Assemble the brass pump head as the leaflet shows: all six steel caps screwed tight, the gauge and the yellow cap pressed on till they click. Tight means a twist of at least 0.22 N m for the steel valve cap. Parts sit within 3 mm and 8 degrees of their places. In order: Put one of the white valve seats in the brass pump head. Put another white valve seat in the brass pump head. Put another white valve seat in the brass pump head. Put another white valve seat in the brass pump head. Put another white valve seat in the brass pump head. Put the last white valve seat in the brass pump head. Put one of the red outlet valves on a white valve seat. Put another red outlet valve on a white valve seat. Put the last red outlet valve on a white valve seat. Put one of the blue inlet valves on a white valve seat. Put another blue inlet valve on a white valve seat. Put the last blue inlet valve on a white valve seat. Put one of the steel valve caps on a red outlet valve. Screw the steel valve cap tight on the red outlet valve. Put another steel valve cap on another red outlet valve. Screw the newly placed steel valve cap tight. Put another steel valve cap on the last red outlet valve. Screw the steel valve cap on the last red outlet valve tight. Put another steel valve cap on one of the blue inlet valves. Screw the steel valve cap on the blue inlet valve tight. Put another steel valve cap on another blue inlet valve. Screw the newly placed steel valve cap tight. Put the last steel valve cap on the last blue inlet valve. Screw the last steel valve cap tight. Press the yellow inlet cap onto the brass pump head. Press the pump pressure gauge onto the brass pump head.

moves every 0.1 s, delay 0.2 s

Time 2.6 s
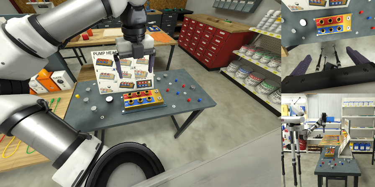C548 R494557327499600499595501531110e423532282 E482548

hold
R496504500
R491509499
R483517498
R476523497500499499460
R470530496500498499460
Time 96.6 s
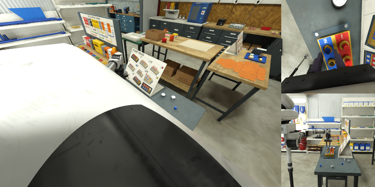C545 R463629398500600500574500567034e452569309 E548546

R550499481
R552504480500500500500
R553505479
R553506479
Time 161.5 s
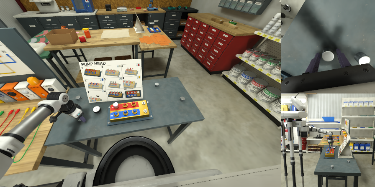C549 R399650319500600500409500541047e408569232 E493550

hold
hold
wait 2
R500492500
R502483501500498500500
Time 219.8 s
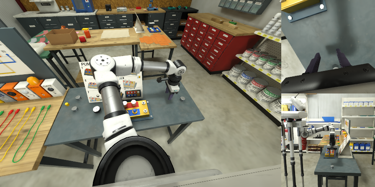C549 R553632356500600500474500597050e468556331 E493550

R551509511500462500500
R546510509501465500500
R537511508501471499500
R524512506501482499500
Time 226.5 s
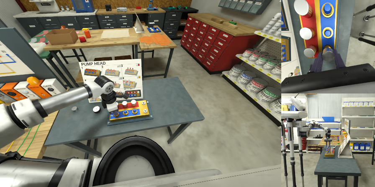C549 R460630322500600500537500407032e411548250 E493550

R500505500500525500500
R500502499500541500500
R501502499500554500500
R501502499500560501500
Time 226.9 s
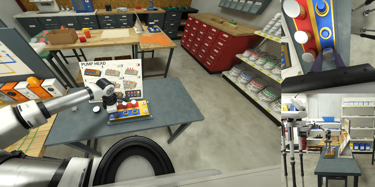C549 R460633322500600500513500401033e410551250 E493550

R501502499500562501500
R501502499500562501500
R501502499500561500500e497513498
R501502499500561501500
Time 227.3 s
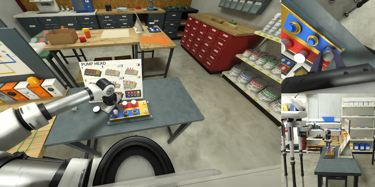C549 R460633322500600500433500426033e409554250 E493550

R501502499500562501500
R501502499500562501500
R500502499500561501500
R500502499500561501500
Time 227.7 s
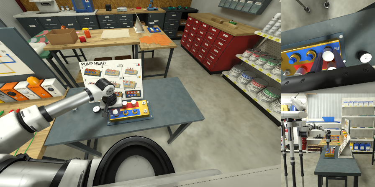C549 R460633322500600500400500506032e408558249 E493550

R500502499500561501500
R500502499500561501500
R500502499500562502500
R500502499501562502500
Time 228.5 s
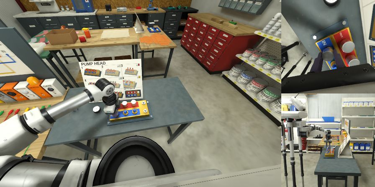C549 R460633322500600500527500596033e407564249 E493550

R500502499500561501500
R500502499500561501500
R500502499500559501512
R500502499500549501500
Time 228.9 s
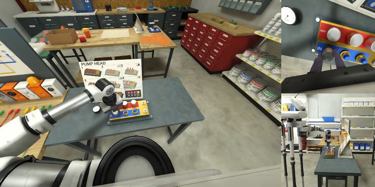C549 R460633322500600500592500540032e407565249 E493550

R500502499500534501500
R500502499500507501500
R500501500500481500500
R500500500500460500500e500499500
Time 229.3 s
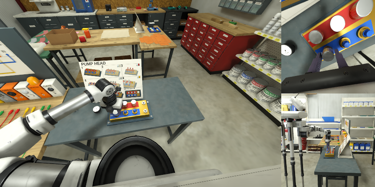C549 R460634322500600500598500480044e407566249 E493550

R500500500500446500500
R500499500501440500500
R500499500501439500500
R500499500500439499500e500497499
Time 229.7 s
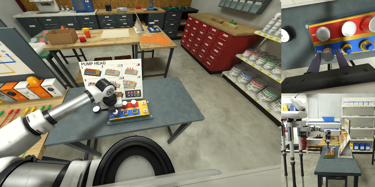C549 R460634321500600500591500541044e407565249 E493550

R500499500500439499500
R500499500500439499500
R500500500500439499500
R500500500500439499500
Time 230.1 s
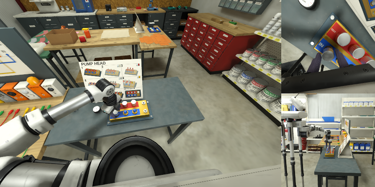C549 R460633321500600500524500597044e407563249 E493550

R500500500500439500500e500496500
R500500500500439500500
R500500500500439500500
R500500500500439499500
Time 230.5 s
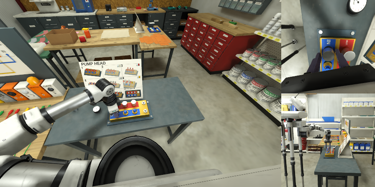C549 R460633322500600500440500580044e408561249 E493550

R500500500501439499500
R500500500501439500500
R500500500500439500500
R501500500500439499500
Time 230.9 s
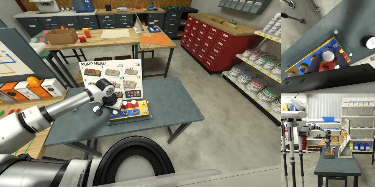C549 R460633321500600500400500502044e408557249 E493550

R500500500500439499500e501494499
R500500500500439499500
R500500500500439500500
R500500500500439500500
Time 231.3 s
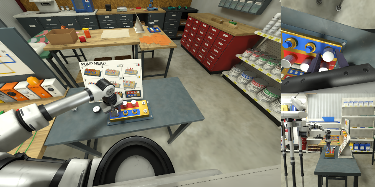C549 R460633321500600500436500423044e409554250 E493550

R500500500500441499500
R500500500500451499500e502494500
R500500500500464500478
R500500500500481500500
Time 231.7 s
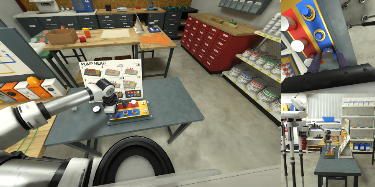C549 R460633321500600500517500401044e410549250 E493550

R500500500500493500500
hold
hold
hold
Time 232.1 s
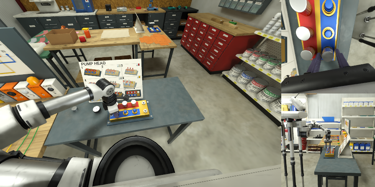C549 R460633322500600500541500409034e411548250 E493550

hold
hold
R501500499500513500500
R501500499500527500500
R501500499500543500500
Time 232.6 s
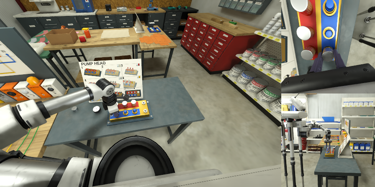C549 R460633322500600500539500408033e411549250 E493550

R500500499500555501500
R500500499500561501500
R500500499500562501500e496513498
R501500499500562501500
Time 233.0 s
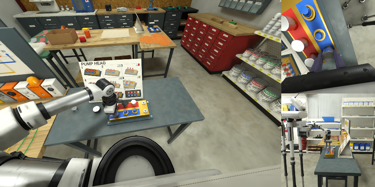C549 R460633322500600500474500403033e410552250 E493550

R501500499500562501500
R501500499500562501500
R500500499500562501500
R500500499500562501500
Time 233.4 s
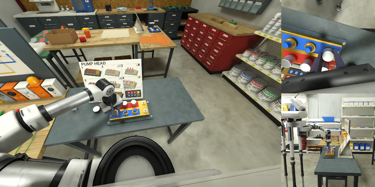C549 R460633322501600500408501460033e408557249 E493550

R500500499500562501500
R501500499500562501500
R501500499501562502500
R501500499501562501500
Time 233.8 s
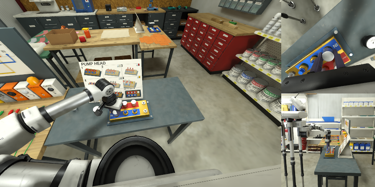C549 R460633322501600500411501546033e408559249 E493550

R500500499501562501500e499509499
R500500499501563501500
R501500499501563501500
R501500499501562501500
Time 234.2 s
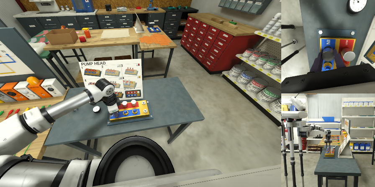C549 R460633322501600500481501598033e407562249 E493550

R501500499501562501500
R501500499501562501500
R501500499500562500500
R501500499500562500500e499508499
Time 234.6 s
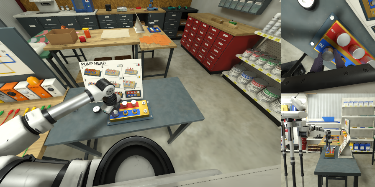C549 R460634322500600500565500576033e407564249 E493550

R501500499500560501512
R501500499500550501500
R500500499500534501500
R500500499500508501500
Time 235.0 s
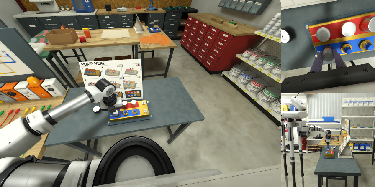C549 R460634322500600500600500500033e407567249 E493550

R500500500500482500500
R500500500500460500500
R500500500500446500500
R500500500500440499500e500498499
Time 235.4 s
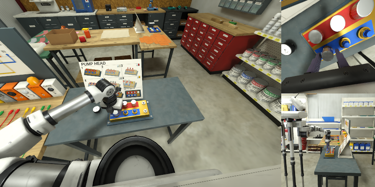C549 R460634321500600500600500501045e407566249 E493550

R500500500500439499500
R500500500500439499500
R500500500500439500500
R500500500500439500500
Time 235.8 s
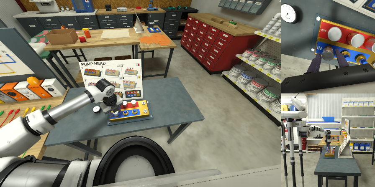C549 R460634321500600500564500577045e407564249 E493550

R500500500500439500500e500497500
R500500500501439499500
R500500500501439499500
R500500500500439499500
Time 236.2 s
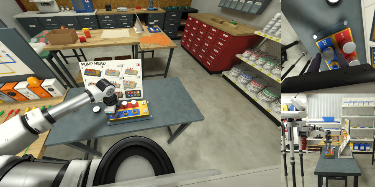C549 R460634321500600500480500598045e407562249 E493550

R500500500500439499500
R500500500500439500500
R500500500500439500500
R500499500500439499500
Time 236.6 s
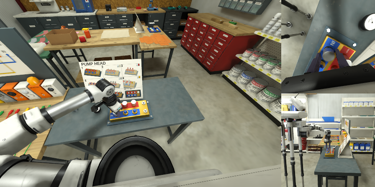C549 R460634321500600500411500545045e408559249 E493550

R500499500500439499500e501495499
R500500500500439500500
R500500500500439500500
R500500500500439500500
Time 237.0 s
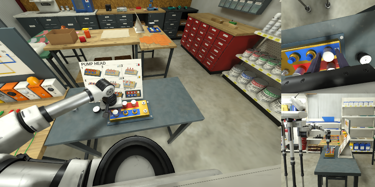C549 R460633321500600500409500459045e408556250 E493550

R500500500500439499500
R500500500501440499500e502494499
R500500500500442500500
R500500500500451500500
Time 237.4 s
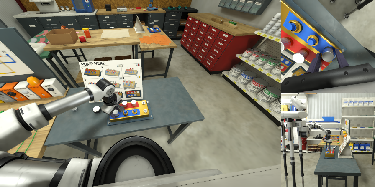C549 R460634321500600500475500403045e409552250 E493550

R500500501500464500478
R500500500500481500500
R500500500500493500500
hold
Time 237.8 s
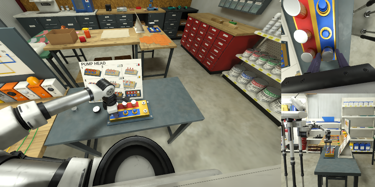C549 R460634321500600500538500407045e410549251 E493550

hold
hold
hold
R501500499500513500500
R501500499500527500500
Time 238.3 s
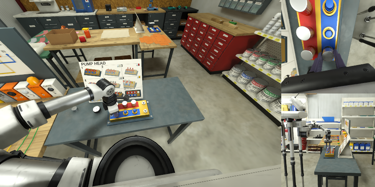C549 R460634322500600500540500409033e410549251 E493550

R501500499500543500500
R500500499500555500500
R500500499500561501500e496513497
R500500499500562501500
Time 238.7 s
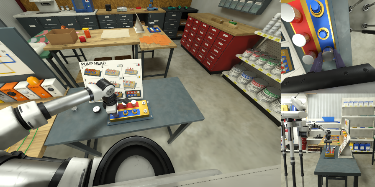C549 R460634322500600500496500400033e410552250 E493550

R501500499500562501500
R501500499499562501500
R501500499499562501500
R500500499499562500500
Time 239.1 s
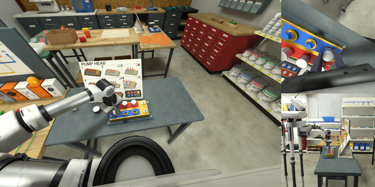C549 R460634322500600501419500441033e409556250 E493550

R500501499500562500500
R500501499500562501500
R501501499500562501500e498510500
R501501499500562501500
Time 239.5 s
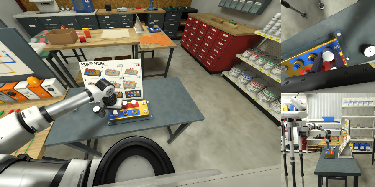C549 R460634322500600501403500526033e408559249 E493550

R501501499500562501500
R501501499500562501500
R501501499500562501500
R501501499500562501500
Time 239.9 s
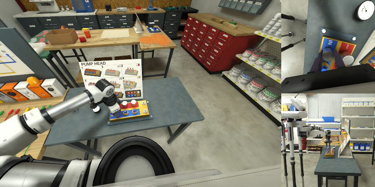C549 R460634322500600500460500592033e407562249 E493550

R501501499500562501500e499508500
R501501499500562500500
R501501499499561500500
R501501499499561501500
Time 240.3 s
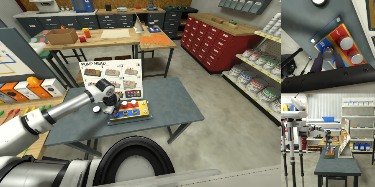C549 R460634322500600501547499588033e407565249 E493550

R501501498500562501500
R501501498500560501512
R501501498499550501500
R501501498499534501500
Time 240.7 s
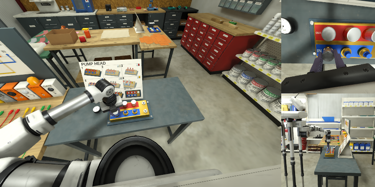C549 R460634322501600501598499519033e407566248 E493550

R500500498500507501500e500504500
R500500498500482501500
R500500500500460501500
R500500501500446500500
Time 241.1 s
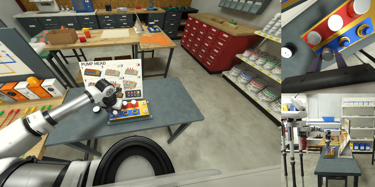C549 R460634321501600500599499487045e407567248 E493550

R500500500500440499500
R500500500500439499500
R500500500500439499500
R500500501500439499500
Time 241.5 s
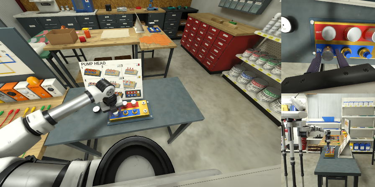C549 R460634321500600500579500561045e407565249 E493550

R499500500500439500500
R500500500500439500500e500497500
R501500500500439499500
R500500500500439499500
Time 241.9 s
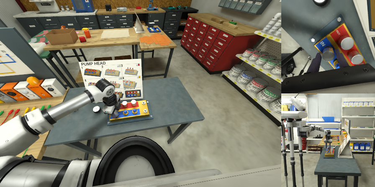C549 R460634321500600500502500600045e407562249 E493550

R500500500500439499500
R500500500500439500500
R500500500500439500500
R500500500500439500500e500496500
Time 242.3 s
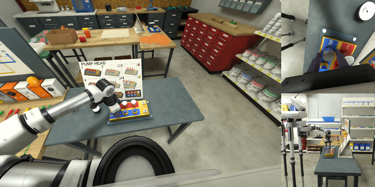C549 R460634321500600500423500564045e408560250 E493550

R500500500501439500500
R500500500501439500500
R500500500500439499500
R500500500500441499500
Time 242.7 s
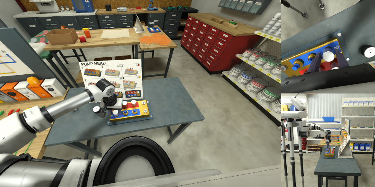C549 R460634321500600500402500480045e408558250 E493550

R500500500500451500500
R500500500500465500478
R500500500500481499500
R500500500500493500500
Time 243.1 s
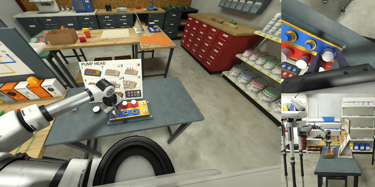C549 R460634321500600500444500417045e409554250 E493550

hold
R500500500500500500500
hold
hold
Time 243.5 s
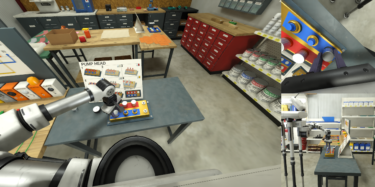C549 R460634322500600500454500411034e409554250 E493550

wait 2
R500500499500511500500
R500500499500524500500
R500500499500538500500
R500500500500548500500
